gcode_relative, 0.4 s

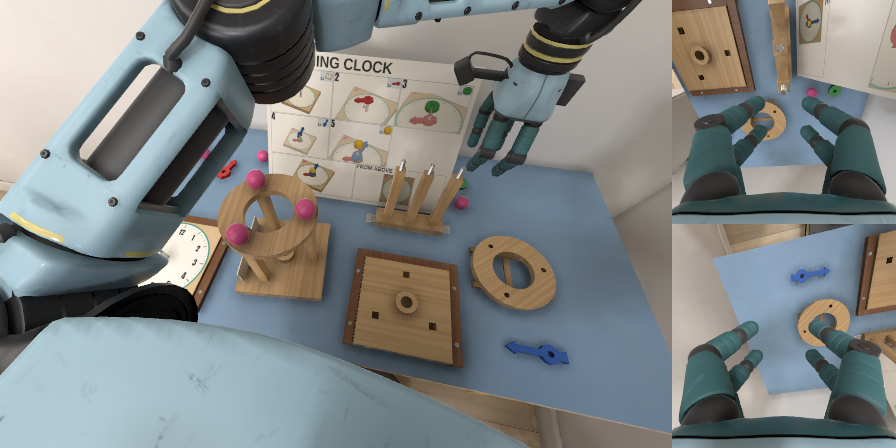R 355 -359 242, 0 0 -100, 0 100 0, 51, tips 19 -34 130, 19 33 131, -19 33 131, -19 -33 131. L 487 -83 232, 0 0 -100, 100 9 0, 37, tips 19 26 131, 19 -27 132, -19 -27 132, -19 27 132. Head 21 58. Camera 117 23 517, 49 19 -85, 36 -93 0

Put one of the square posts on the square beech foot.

T1 G91 G1 X0.0 Y0.0 Z0.0 A0.0 B0.0 C0.0 S55.2
T2 G91 G1 X0.0 Y0.2 Z-1.3 A0.2 B0.4 C0.8 S31.9
T2 M100 (thumb) 0.0 -1.5 -0.1
T2 M100 (index) 0.0 1.0 0.0
T2 M100 (middle) 0.0 1.0 0.0
T2 M100 (ring) 0.0 -1.0 0.0
